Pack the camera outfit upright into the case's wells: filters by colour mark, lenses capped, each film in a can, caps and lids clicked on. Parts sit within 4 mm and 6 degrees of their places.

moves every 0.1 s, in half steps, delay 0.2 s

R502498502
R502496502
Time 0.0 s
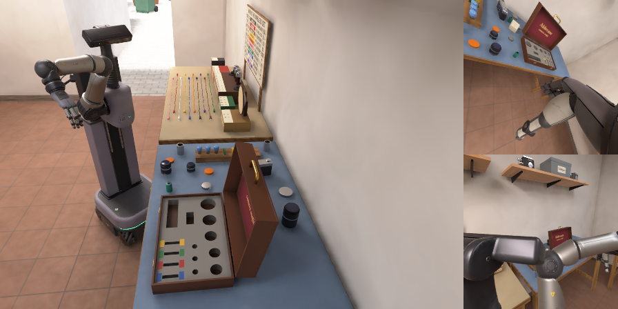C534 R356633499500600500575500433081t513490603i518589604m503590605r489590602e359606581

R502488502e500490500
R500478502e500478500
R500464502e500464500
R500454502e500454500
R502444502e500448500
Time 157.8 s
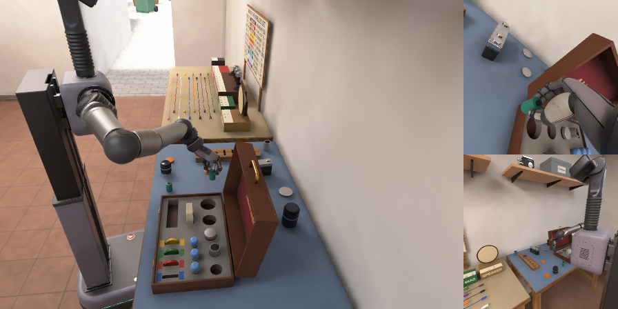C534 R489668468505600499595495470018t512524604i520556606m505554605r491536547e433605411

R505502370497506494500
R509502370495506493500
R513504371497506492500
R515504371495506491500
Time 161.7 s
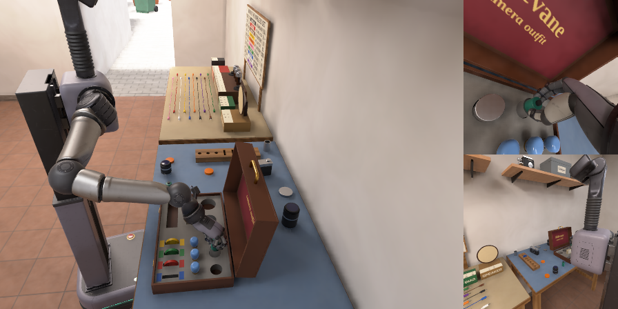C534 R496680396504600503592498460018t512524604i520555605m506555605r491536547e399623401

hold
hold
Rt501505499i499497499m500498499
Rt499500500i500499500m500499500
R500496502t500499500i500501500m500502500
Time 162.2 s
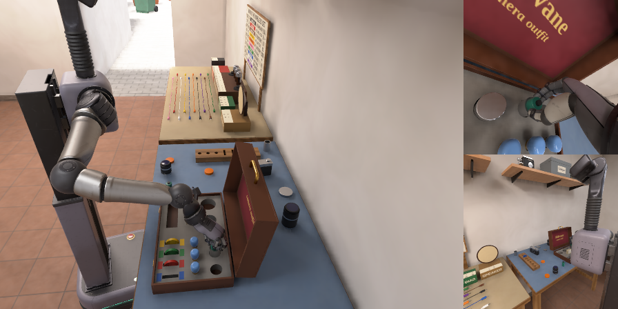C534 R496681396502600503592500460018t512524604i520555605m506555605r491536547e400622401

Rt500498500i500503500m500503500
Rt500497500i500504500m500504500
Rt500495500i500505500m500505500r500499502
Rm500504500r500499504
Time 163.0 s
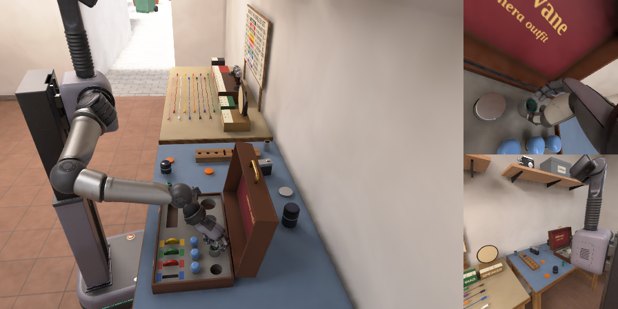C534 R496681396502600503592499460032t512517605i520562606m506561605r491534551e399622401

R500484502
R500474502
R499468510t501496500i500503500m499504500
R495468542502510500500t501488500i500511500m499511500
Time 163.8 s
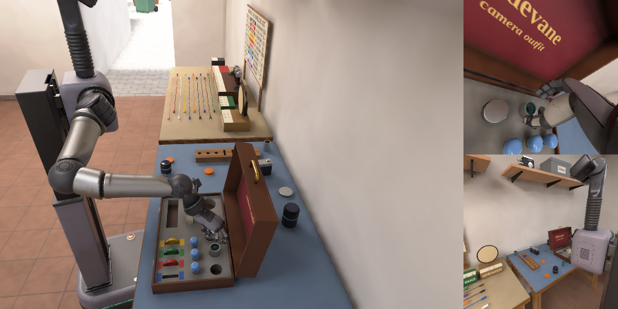C534 R495675401502600504590500456050t513508605i520571606m505570605r491534555e398622401

R481490641504534499500
R481494641502534498500
R481498641502534500500
R481504641500532502500
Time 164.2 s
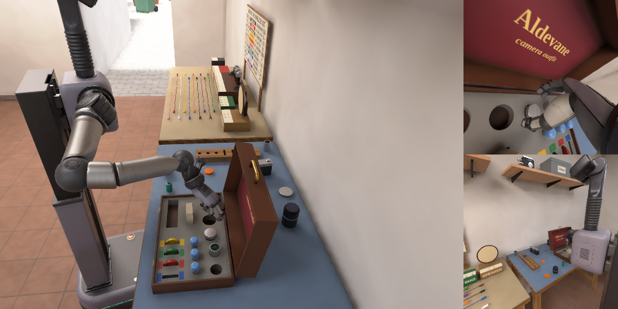C534 R492673424504600505579500439055t513505605i520573606m505573605r491534555e405620401

R481510641498530502500
R482516639496528501500
R484520639496526503500
R486522639496524503500
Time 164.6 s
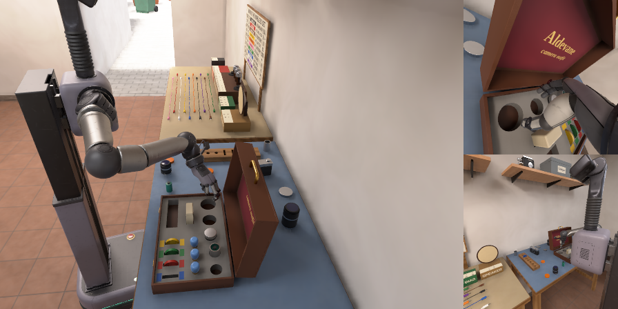C534 R489673449504600505566500425055t513505605i520573606m505573605r491534555e425611407

R488524640497524504500
R489526642499522504500
R489526642499522504500
R492526640499520504500
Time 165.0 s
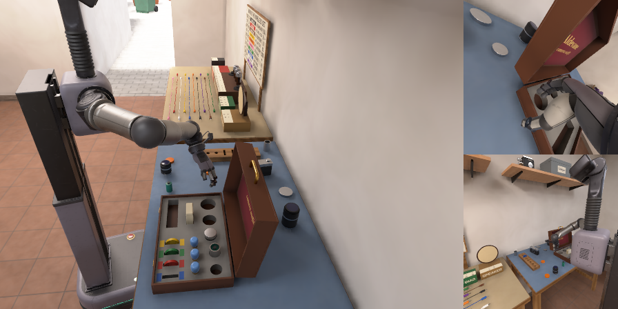C534 R486677472503600501554499416055t513505605i520573606m505573605r491534555e450600428

R492524638500518502500e544530637
R494522624500516502500
R497518602502512502500
R500512564
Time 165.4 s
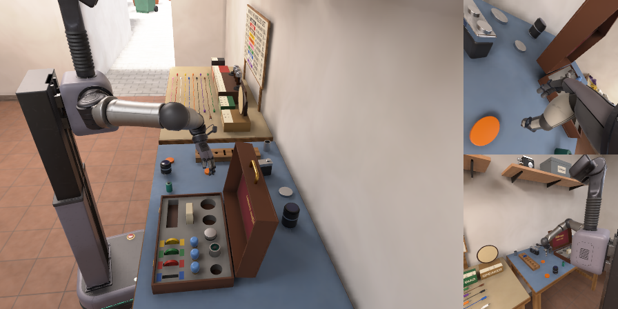C534 R485682496501600499542499409055t513505605i520573606m505573605r491534555e462602454

hold
hold
R498498500500500500500
hold
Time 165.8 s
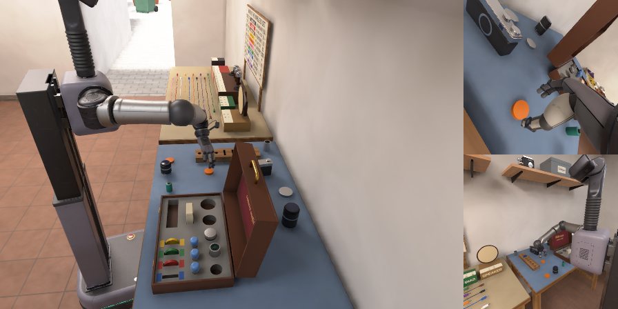C534 R485685510500600500537500407055t513505605i520573606m505573605r491534555e464606467

hold
hold
hold
R498498500
R496498497
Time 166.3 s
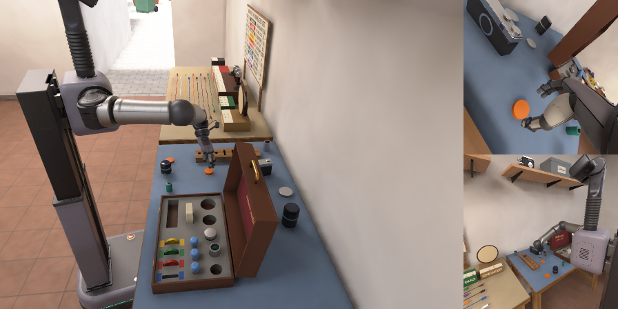C534 R485685510500600500537500407055t513505605i520573606m505573605r491534555e464606467

hold
hold
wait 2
R498520502t500502500m500499500
R498540502t500508500i499497500m500496500r500500499
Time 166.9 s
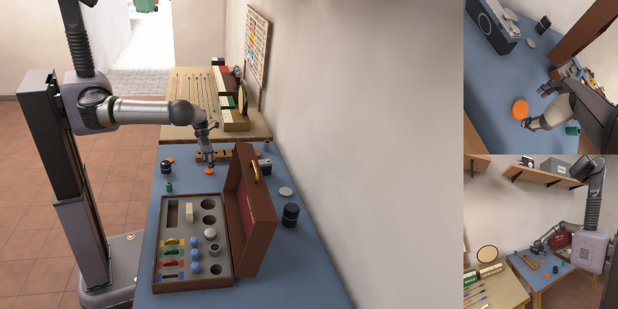C534 R484685509500600500537500407055t513505605i520573606m505573605r491534555e464606467

R498556502t500503500i500499500m500498500r501500500
R500554502t500508500i500496500m500495500r500500499
R498544502t500504500i500496500m500495500r500500501
R498530502i500496500m500495500
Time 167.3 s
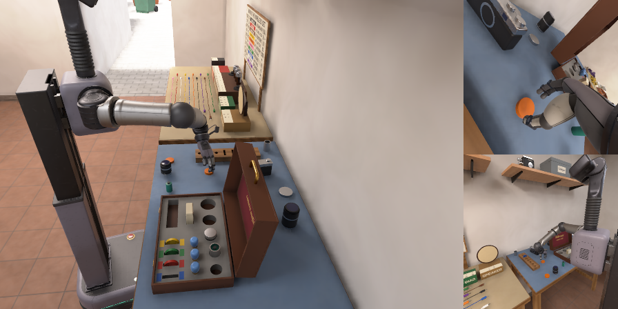C534 R484691509500600500537500407049t513510605i520571606m505571605r492534555e464609468

R498516502t500504500i500495500m500495500
Ri500495500m500495500
Rt500504500i500495500m500495500
Rt500499500i500497500m500500499
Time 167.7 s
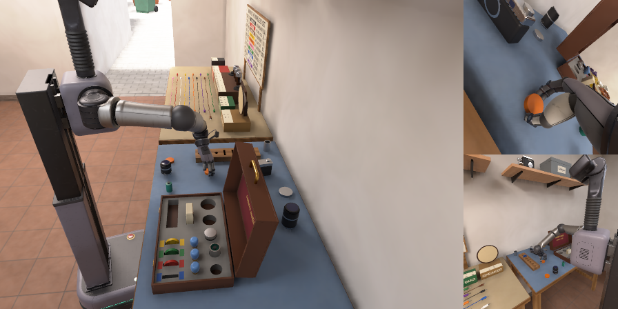C534 R484697510500600500537500407038t513514605i520566606m505564605r492534556e464612470

Rt500507499i500497499m500497499r500500499
Rt501514497i499495499m500494498r500500497
Rt501519496i499492499m500492498
Ri499492499m500492498
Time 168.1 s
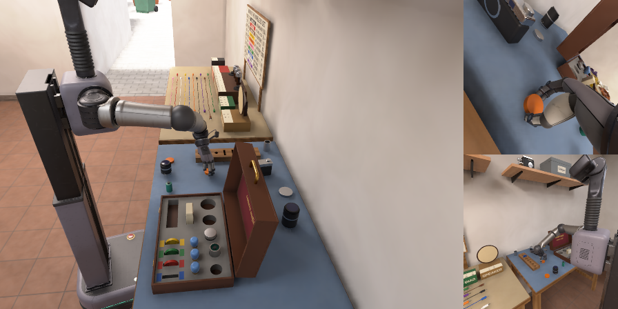C534 R484697510500600500537500407036t513514605i520564605m505563605r492534555e464612470

Ri499491498m500491498r500500498
Rr500500498
Rr500500498
hold
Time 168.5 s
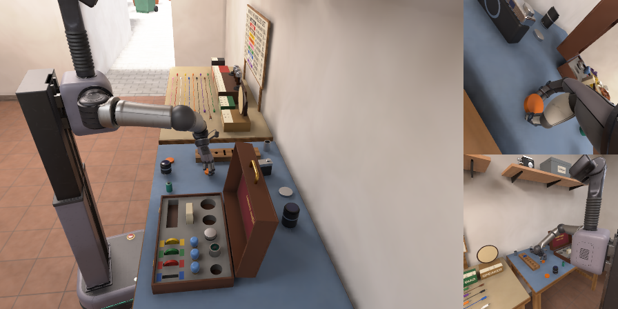C534 R484697510500600500537500407034t513516604i520563605m505563605r492534552e464612470

Rt501518496r500500498
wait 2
R498492500r500501498
R498484500
R498472502
R499462496
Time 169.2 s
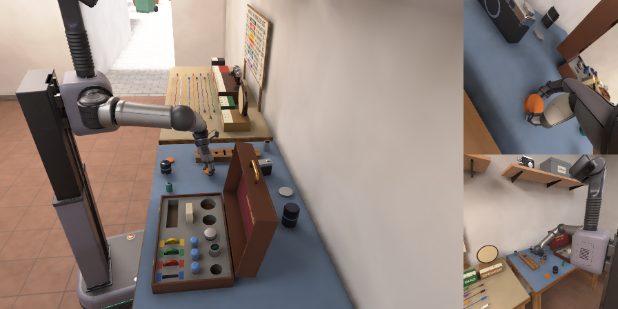C534 R484697510500600500537500407034t513516605i520563605m505562605r492534549e464612470

R500454466498500500500r500501499
R503448428496498499500
R506450394494496499500e487464401
R508454378494494501500e477466386
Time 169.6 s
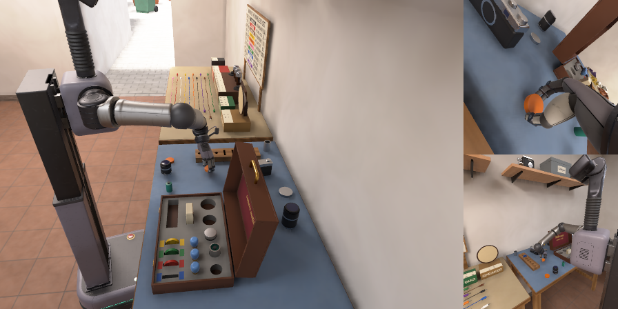C534 R485691508500600500537500407034t513516604i520563605m505562605r492535547e464609468

R509460370494494499500e466474378
R509462368492494499500
R507466368492492497500
R508470366491492495500
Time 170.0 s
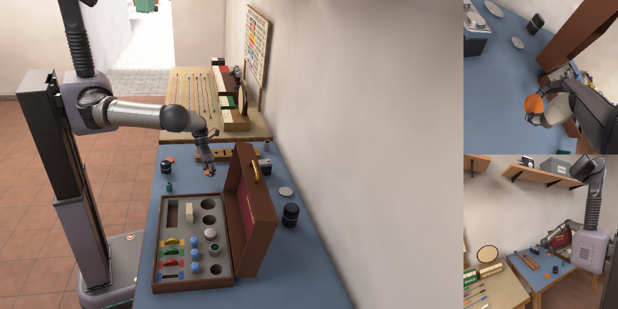C534 R486683488500600497540497408034t513516604i520563605m505562605r492536547e461602449

R508476366491490493500
R508482364491490489500
R508488364492488487500
R506494364492488487500
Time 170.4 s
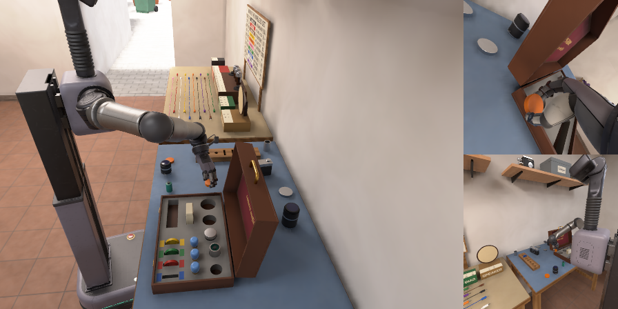C534 R488678464503600492544492411034t513516604i520563605m505562605r492536547e450600428

R508496366492488487500
R510496366491488489500
R512494366489490492500
R512492364489492494500
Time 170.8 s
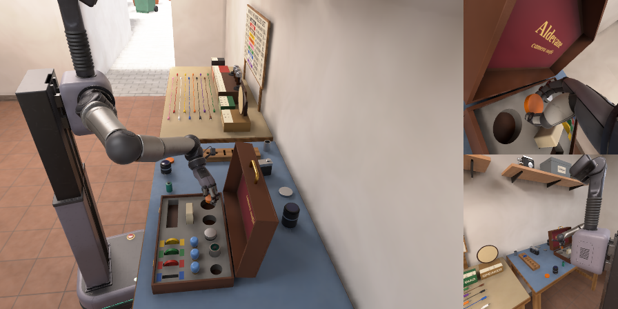C534 R490676440511599489550485415034t513516604i520563605m505562605r492536547e431607410

R512490362488492498500
R514490365488492498500
R512490379488492500500
R511490401490494501500
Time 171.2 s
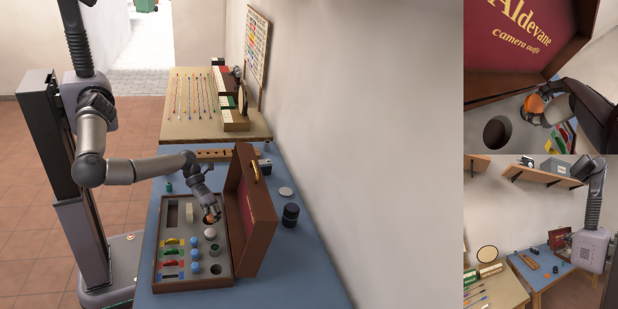C534 R493675417515598484554479419034t513516604i520563605m505562605r492536547e411620402

R506492438
hold
hold
hold
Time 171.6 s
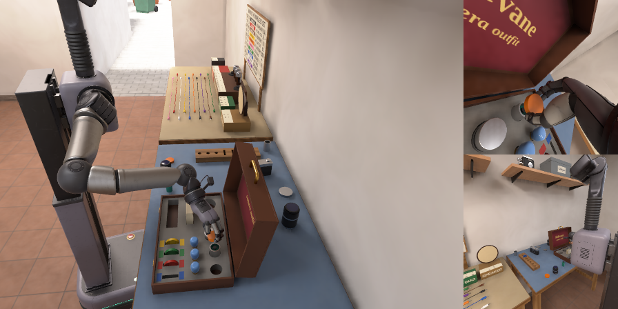C534 R495674398515597479558474422034t513516604i520563605m505562605r492536547e403623402

R500498502
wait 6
R501498504
hold
hold
hold
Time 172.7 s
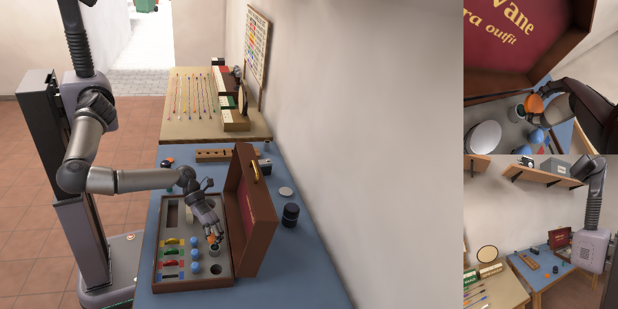C534 R495674397516597479557474422034t513516604i520563605m505562605r492536547e403623401

R501524504497500506500
R501544504497502510500
R501548504497502510500
R502532502
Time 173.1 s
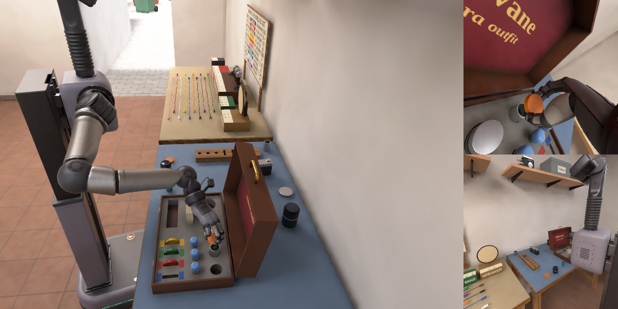C534 R495676397514597478558474423034t513516604i520563605m505562605r492536547e404622402

R504516499
R505506493502500502500
R507502491511500508500
R507500491520500515500
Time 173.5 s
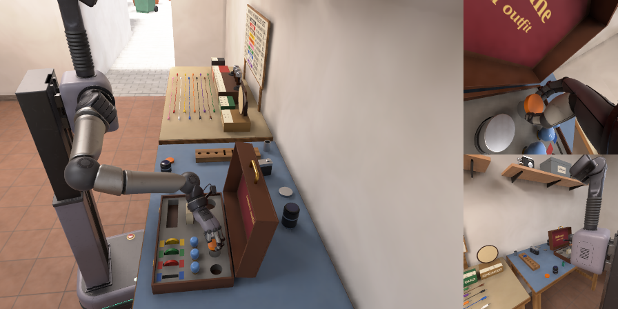C534 R496682397511597477558475422034t513516604i520563605m505562605r492536547e408620402

R507502495527500522500
R504502497529500522500
R502502500524498517500
R499502504515498510500
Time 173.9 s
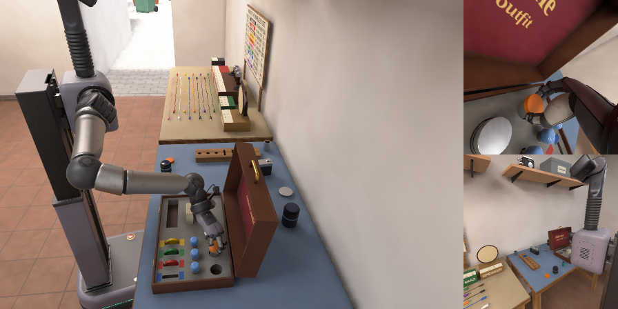C534 R497682396501599489559490420034t513516604i520563605m505562605r492536547e410620402

hold
hold
hold
hold
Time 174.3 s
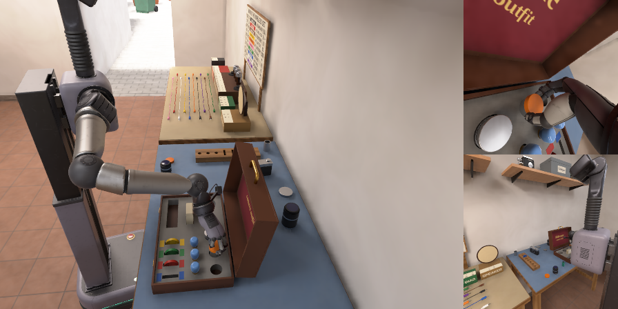C534 R497683396495600498560501420034t513516604i520563605m505562605r492536547e412619402

hold
hold
hold
Rt501511498i500495500m500494499
Rt500502500i500499500m500499500
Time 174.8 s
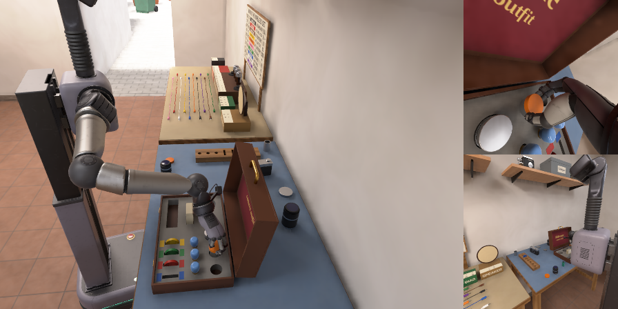C534 R497683396495600498560501420034t513516604i520563605m505562605r492536547e412619402

Rt500499500i500501500m500501500
Rt500498500i500502500m500502500
Rt500497500i500504500m500504500
Rt500497500
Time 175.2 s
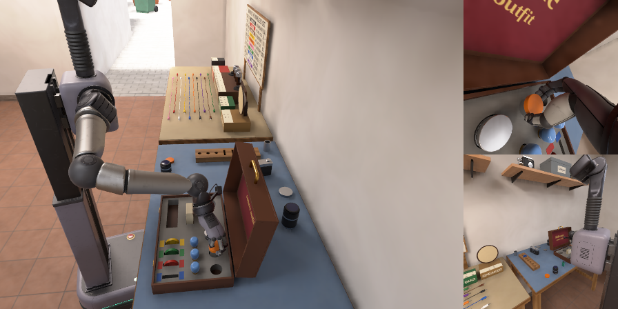C534 R497683396495600498560501420038t512514605i520564605m505564606r492536547e412619402

Ri500501500r500500501
Rr500499504
R500494502r500499504
R500482502r500499505
R500476502t500507500i500493500m500493500r500499506
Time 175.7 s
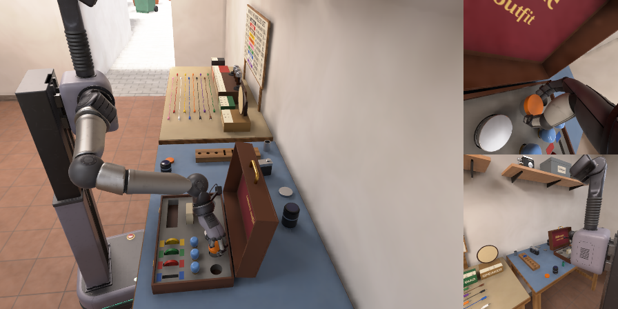C534 R497683396495600498560501420044t512511605i520567605m505567606r492535548e412619402

R500478502t500512500i500488500m500488500
Rt500512500i500488500m500487500
R500494502t500510500i500494500m500494500
Rt500504500i500495500m500495500
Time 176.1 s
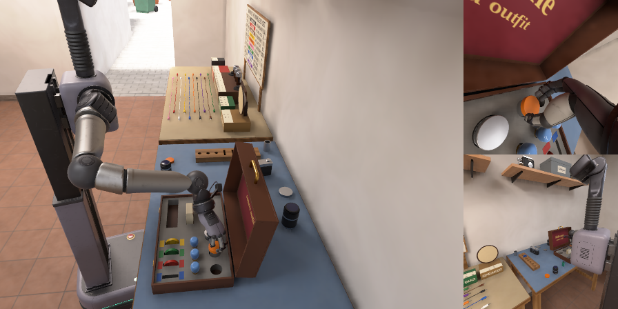C534 R497680396495600498560501420032t512517605i520561605m505561606r492534555e411619402

Ri500499500m500499500
Rt500504498i499496499m500495498r500500499
Rt500502500i500499500m500499500
R500500502t500501500
hold
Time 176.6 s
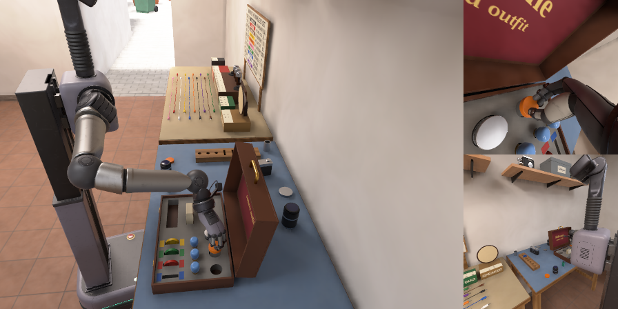C534 R497679396495600498560501420012t513527604i520552605m505551605r492534555e411619402

R500506502r500500501
R500514502
R498520502
R498520502
R498522502
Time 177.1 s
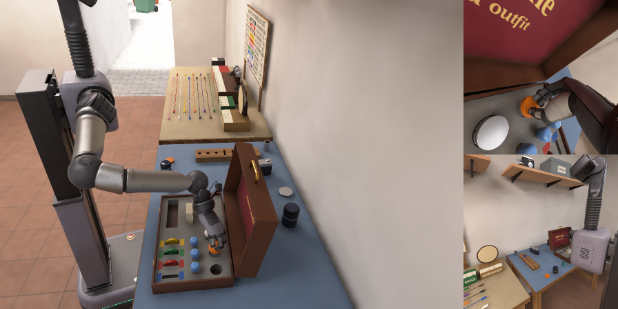C534 R497680396495600498560501420013t513527604i520552605m505552606r492534556e411619402

hold
R498516500t500494500i500506500m500505500
R498502500t501494500i500507500m500506499
R498494500t501491500i500509500m500509499
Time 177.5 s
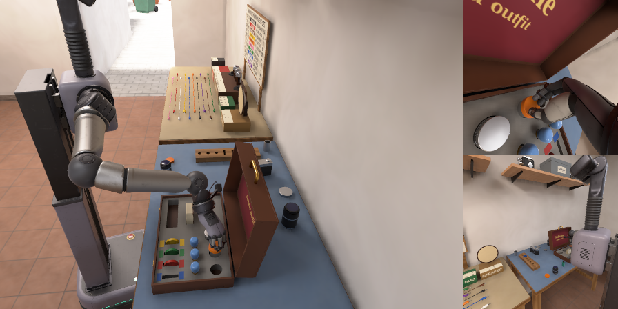C534 R497681396497600497560500420013t512527604i520552605m505552605r492534556e412619402

R498490502t501480500i500519500m500516499
Rt501479500i499522500m500513501
Rt500489500i500512500
Rt500498500i500501500
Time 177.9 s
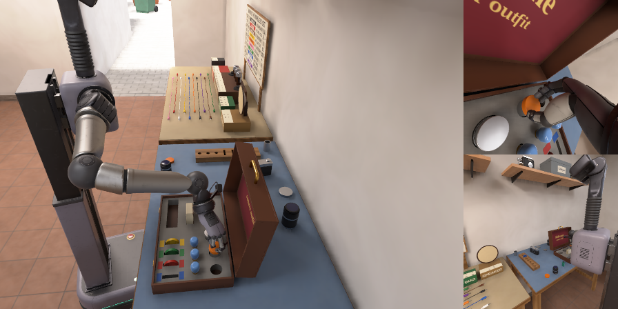C534 R497680396495600498560501420032t513517604i520562605m505562604r492534556e411619402

Rt499503500
R502506500i500497501
R500518500
R500526502t500506500i500495500m500495499
